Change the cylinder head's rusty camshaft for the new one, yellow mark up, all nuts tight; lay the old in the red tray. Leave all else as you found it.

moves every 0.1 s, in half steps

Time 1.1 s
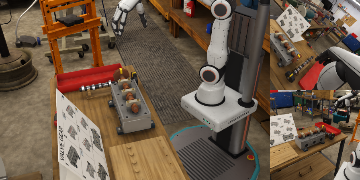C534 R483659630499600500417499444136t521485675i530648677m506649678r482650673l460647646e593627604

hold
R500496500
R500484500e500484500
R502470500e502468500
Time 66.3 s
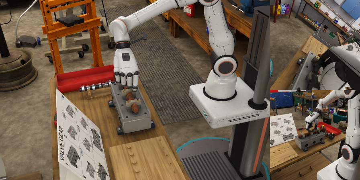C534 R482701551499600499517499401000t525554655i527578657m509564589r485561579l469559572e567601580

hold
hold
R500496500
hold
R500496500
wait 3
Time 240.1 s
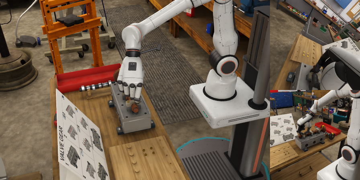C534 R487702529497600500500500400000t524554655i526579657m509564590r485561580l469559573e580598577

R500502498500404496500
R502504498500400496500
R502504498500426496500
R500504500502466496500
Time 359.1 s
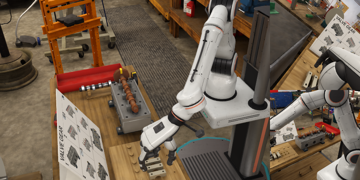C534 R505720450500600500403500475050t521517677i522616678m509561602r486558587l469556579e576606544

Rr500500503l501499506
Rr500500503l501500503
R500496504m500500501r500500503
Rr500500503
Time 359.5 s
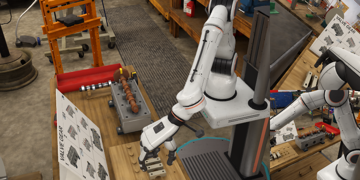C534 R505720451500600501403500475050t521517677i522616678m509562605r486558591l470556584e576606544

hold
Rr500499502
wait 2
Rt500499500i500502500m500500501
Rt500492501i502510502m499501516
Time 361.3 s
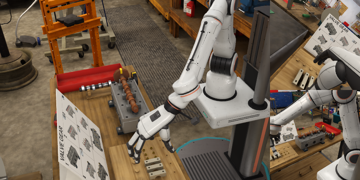C534 R502713462500600500403500475120t521494676i533634679m509637678r486557594l470556584e578602552

R476444590i500495499m500488500
R476444592i500490500m500488500
R476444592t500502498i500488500m500488500
R476444590t500507499i500489500m500488500
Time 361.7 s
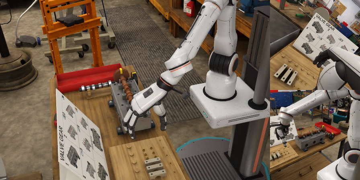C534 R496702481500600499403500475100t521502677i533624678m509622678r486557594l470556584e585598568

R474444592t500509500i500489500m500488500
R474444594t500510500i500488500m500488500
R474450596500500498500t500511500i500488500m500488500
R474462600496500498500t500510500i500488500m500495500
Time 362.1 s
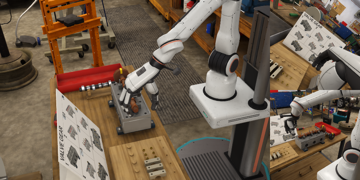C534 R491691502501600498403500474072t521514677i533609678m509607678r486557594l470556584e594597580

R470476604492502498500t500510500i500495500m500495500
R470490606488502496500t500511500i500496500
R470498606486500496500t500511500m500497500
R472500604486500498500t500501500i500497500
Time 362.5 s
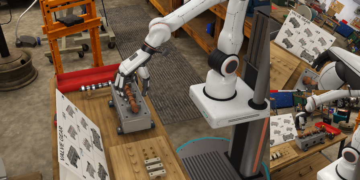C534 R484689524503599488403500474055t521527677i533604678m509603678r486557594l470556584e604598584

R474500600488500496500t500504499i500495499m500496499r500501498l500500498
R472500606488502496500t500501500i500499500m500499500r500501500l501500500
R470500608486502496500t500507499i500498499m500498499r500500499l500500499
R470502608486500496500t500502500i500503500m500502500r500500501l500500501
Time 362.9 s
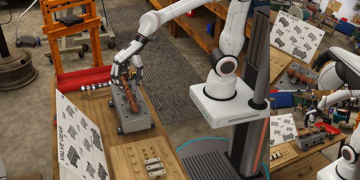C534 R478688546506597476403500475049t521530676i533601677m509601677r486557593l470556584e604598580

R470514602488500496500
R474534590490500496500m500502501r500500501
R484554564492500498500
R494568530
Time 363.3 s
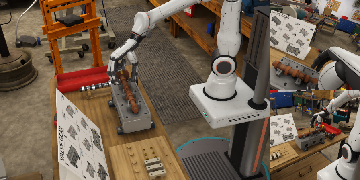C534 R473697562508594468403499475052t521530676i533603678m509603678r486557594l469556584e593597579

R500564506
R502548498
R502528498
R502512498
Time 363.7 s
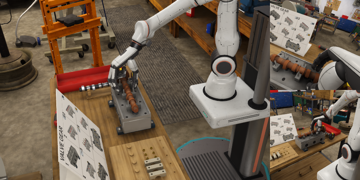C534 R473706562508595468403500475052t521530676i533603678m509603678r486557594l469556584e587597580

hold
R502498500
hold
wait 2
R502500498
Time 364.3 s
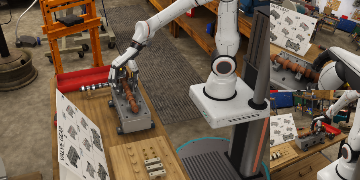C534 R473706562508595469403500475052t521530676i533603678m509603678r486557594l469556584e588597580

hold
hold
hold
Rt500505500i500497500m500495499
Rm500495499
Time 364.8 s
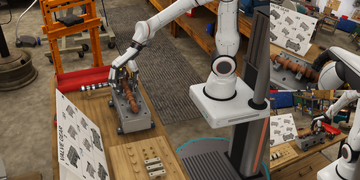C534 R473706562508595469403500475048t521532676i533602678m509601678r486557594l469556584e588597580

Ri500496500m500495500
Rt500504500i500497500m500496500
Ri500497500m500496500
Rt500503500i500497500m500495500
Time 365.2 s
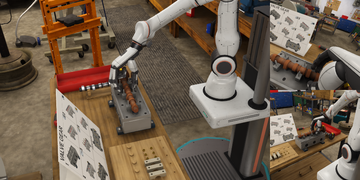C534 R473706562508595469403500475038t522537676i533598678m509595677r486557594l469556584e588597580

Rt500503500i500497500m500496500
Rt500504500i500497500m500496500
Ri500497500m500496500
Rt500504500i500497500m500496500
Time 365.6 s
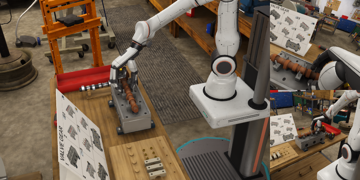C534 R473706562508595469403500475030t522541676i533594678m509590678r486557594l469556584e588597580

Rt500504500i500497500m500496500
Ri500497500m500496500
Rt499504500i500497500m500501500
Rt499504500i500497500m500501500
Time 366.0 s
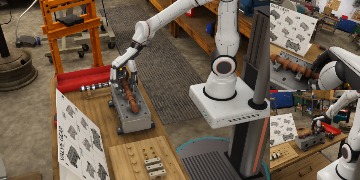C534 R473706562508595469403500475024t522544677i533591678m509589678r486557594l469556584e588597580

Rt499504500i500497501
Rt499501500i500501500m500499500
Rt500510497i500496499m500495498r500500498l501500499
Rt501520493i499491496m500490496r500500496l501501496
Rt502527491i498487496m499487495r500500496
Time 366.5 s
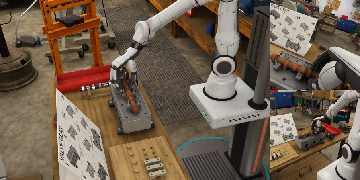C534 R474706562508595469403500475020t522547676i534590678m509588677r486557592l470556583e588597580

Rt501519494i499491497m499491496r500500496l501501496
Rt501520494i499491498m499490497r500500496l501501497
Rt501517495i499492498m500492497r500501496l501501497
Rr500501496l500501497
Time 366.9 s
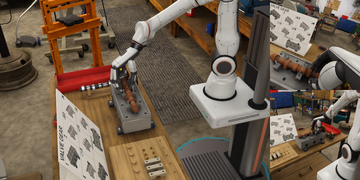C534 R473706562508595469403500475019t522547676i534589678m509587678r486557587l470557578e588597580

Rr500501496l500501497
Rr500501496l500501497
hold
R500494502502500500500r499501497l500501497
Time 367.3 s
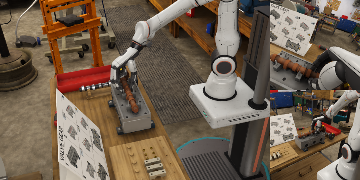C534 R473706562508595469403500475019t522547676i533589678m509587678r486559582l470559575e588597580

R500486500504500500500
R500472500506500502500t501519494r499502498
R500452500510500504500t502522493i499490497m499490496
R498432502510502504500t503525491i499489496m499487494r500502499
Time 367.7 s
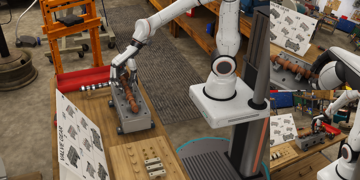C534 R473701562506596473403500475010t522553675i533583676m509586677r486560580l469560572e592597579

R494426510506508502500t501517494i499495498
R482434528502520500500t500508497i499496499m500495498
R468452546500534498500t498482506i501509503m501508504r500499503l501498503
R476478536500526498500t498487506i502504503m501503505r500496514l501496512
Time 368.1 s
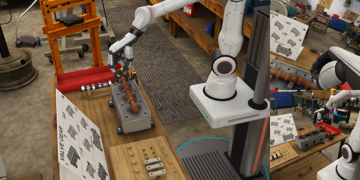C534 R469688568502597475400500490000t523565671i532581676m509578674r486561580l469559573e598597578

R492496514t498490506
R500500502t500500502i500498501m500497501
Rt500505500i500495500m500494500
R502498500500500500500t500506500i500495500
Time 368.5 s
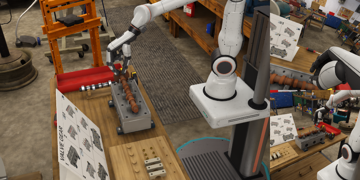C534 R468687570501597475400500494005t521555677i534584678m509579678r486557593l470556584e597597578

R502500500t500495500i500499500m500504500
R506506494498494500500t500488500i500507500m500512500
R512514486496488500500t500482500i500513500m500517500
R514516482494486500500t500481500i500516500m500518500
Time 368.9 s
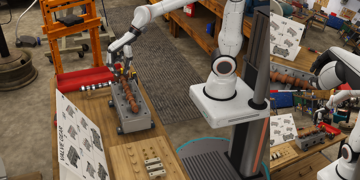C534 R469689568503596474401500490019t521546677i534588678m509587678r486557593l470556584e597597578

R514516482494486500500t500483500i500515500m500516500
R516518482492484498500i500510500
R514520482492486498500
R510524486494488498500
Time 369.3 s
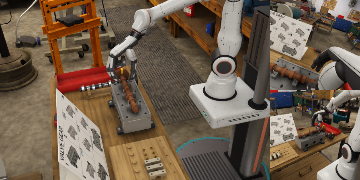C534 R472693564506595470402500479051t521530677i534602678m509603678r486557593l470556584e594597579

R510526490496492500500
R506528496498496500500
R504530500
R500530500
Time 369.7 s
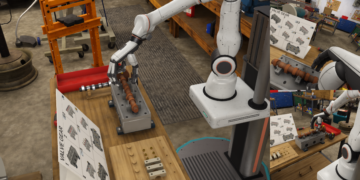C534 R474699562508595469403500475052t521530677i534603678m509603678r486557593l470556584e591597579

R500530502
R502530502
R502526500
R502514500
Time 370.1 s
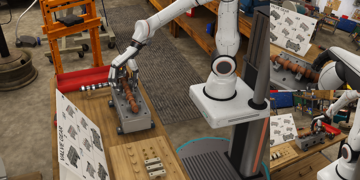C534 R473705562508595469403500475052t521530677i534603678m509603678r486557594l470556584e588597580

hold
hold
hold
Rt500505500i500497500m500497500
Rt500507500i500495500m500495500
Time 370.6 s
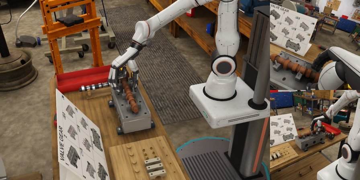C534 R473706562508595469403500475051t521530677i534602678m509603678r486557594l470556584e588597580

Rt500507500i500495500m500495500
Rt500505500i500495500m500495500
Rt500505500i500495500m500495500
Rt500504500i500495500m500495500
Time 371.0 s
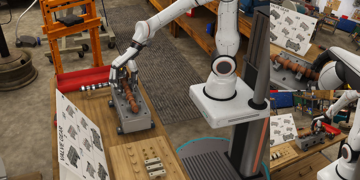C534 R473706562508595469403500475038t521537677i534597678m509597678r486557594l470556584e588597580

Rt500504500i500495500m500495500
Rt500505500i500495500m500495500
Rt500505500i500495500m500495500
Rt500505500i500495500m500495500
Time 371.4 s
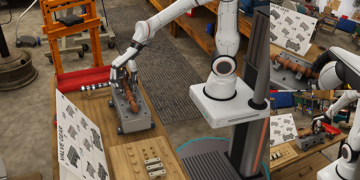C534 R473706562508595469403500475026t522543677i534591678m509591678r486557594l470556584e588597580

Rt500501500i499500500m500494500
Rt500505499i499497499m500497499
Rt501515495i499492497m499494496r500501497l500500497
Rt502525491i498487496m499489494r500500496l501501496
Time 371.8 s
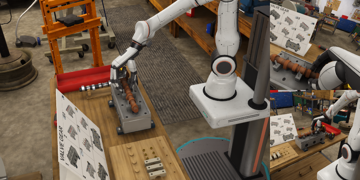C534 R473706562508595469403500475021t522546677i534589678m509588678r486557593l470556584e588597580

Rt502526490i498486495m499488494r500500496
Rt502525491i498486496m499488495r500500496l501501496
Rr500500496
Rr500501496l501501497
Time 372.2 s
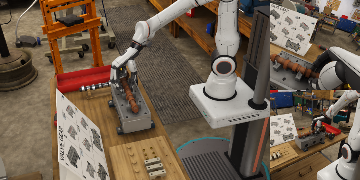C534 R473706562508595469403500475019t522547676i533588678m509587677r486557587l470557579e588597580

Rt501525492r500501496l500501497
hold
Rr500501496l500501497
hold
